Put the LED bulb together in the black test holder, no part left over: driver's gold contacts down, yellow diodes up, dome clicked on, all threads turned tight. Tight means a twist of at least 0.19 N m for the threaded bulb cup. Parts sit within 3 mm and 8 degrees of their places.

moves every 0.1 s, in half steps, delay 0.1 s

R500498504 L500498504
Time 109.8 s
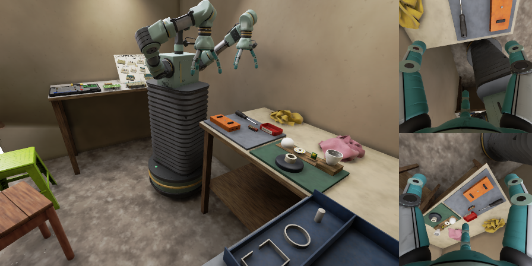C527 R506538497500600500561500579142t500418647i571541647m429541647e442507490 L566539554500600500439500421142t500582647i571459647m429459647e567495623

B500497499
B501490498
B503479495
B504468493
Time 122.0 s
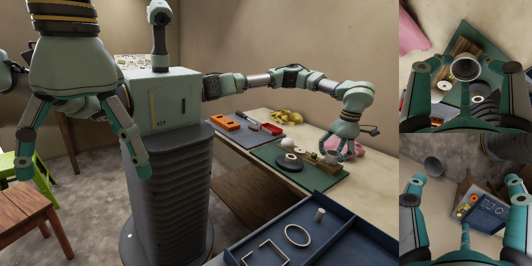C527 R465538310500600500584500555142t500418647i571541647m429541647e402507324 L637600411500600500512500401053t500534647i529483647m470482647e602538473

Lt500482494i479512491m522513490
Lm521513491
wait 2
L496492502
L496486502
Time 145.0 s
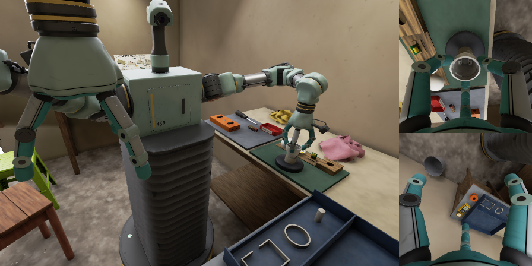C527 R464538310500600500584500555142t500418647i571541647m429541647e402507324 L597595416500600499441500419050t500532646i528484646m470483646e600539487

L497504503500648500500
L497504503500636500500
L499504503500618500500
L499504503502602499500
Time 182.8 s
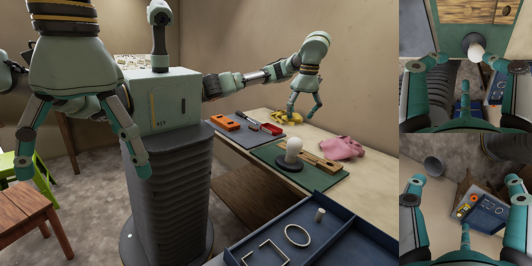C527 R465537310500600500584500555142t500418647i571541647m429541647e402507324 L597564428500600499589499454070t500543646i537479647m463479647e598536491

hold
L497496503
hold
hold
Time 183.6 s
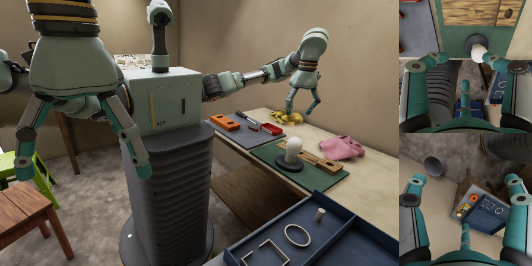C527 R465538310500600500584500555142t500418647i571541647m429541647e402507324 L597562431500600500588500453070t500543646i537479647m463479647e597536493

hold
hold
hold
hold
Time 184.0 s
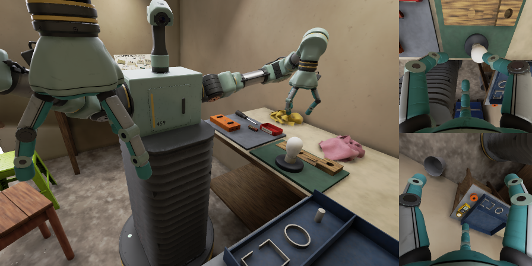C527 R465538310500600500584500555142t500418647i571541647m429541647e402507324 L597562431500600500589500453070t500543646i537479647m463479647e597536493

done
